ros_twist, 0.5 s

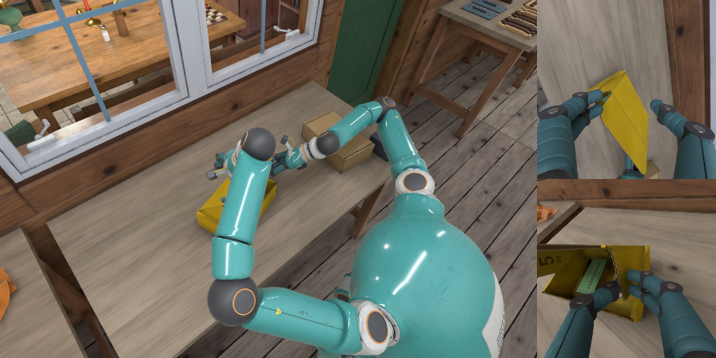R 555 -113 137, 69 37 -62, 29 -93 -23, 0, tips 0 -8 146, 12 8 147, -12 9 147. L 557 115 306, 46 0 -89, 77 -51 40, 66, tips 0 42 146, 12 -40 147, -12 -41 146. Base. Camera 204 521 1006, 29 -54 -79, -85 -52 4

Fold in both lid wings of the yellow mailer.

right_twist: {linear: {x: 0.000, y: 0.000, z: 0.000}, angular: {x: 0.00, y: 0.00, z: 0.00}}
right_gripper: {position: 0.000}
right_thumb: {thumb_x: 0.000, thumb_y: 0.000, thumb_z: 0.000}
right_index: {index_x: 0.000, index_y: 0.000, index_z: 0.000}
right_middle: {middle_x: 0.000, middle_y: 0.000, middle_z: 0.000}
left_twist: {linear: {x: 0.085, y: -0.142, z: -0.014}, angular: {x: -0.20, y: 0.28, z: 0.57}}
left_gripper: {position: 0.066}
left_thumb: {thumb_x: 0.000, thumb_y: 0.000, thumb_z: 0.000}
left_index: {index_x: 0.000, index_y: 0.000, index_z: 0.000}
left_middle: {middle_x: 0.000, middle_y: 0.000, middle_z: 0.000}
cmd_vel: {linear: {x: 0.000, y: 0.000}, angular: {z: 0.000}}
